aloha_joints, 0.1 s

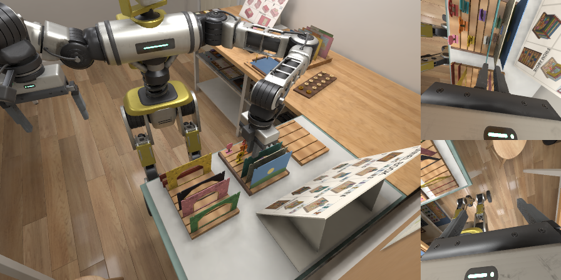R joints -6 119 29 126 -54 89 -135, 298 -286 339, 0 0 -100, 0 -100 0, 110. L joints 87 45 -88 103 88 -91 -25, 443 187 177, 0 0 -100, 99 13 0, 14. Torso joints 436. Base. Camera 795 -110 700, -62 27 -73, 38 92 2
[1.527, 0.791, -1.527, 1.805, 1.542, -1.594, -0.430, 0.12, -0.097, 2.080, 0.503, 2.202, -0.941, 1.554, -2.358, 1.00, 0.436, 0.000, 0.000, 0.000]

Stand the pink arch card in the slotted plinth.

[1.528, 0.627, -1.518, 1.707, 1.538, -1.604, -0.365, 0.12, -0.096, 2.079, 0.503, 2.201, -0.940, 1.555, -2.359, 1.00, 0.436, 0.000, 0.000, 0.000]
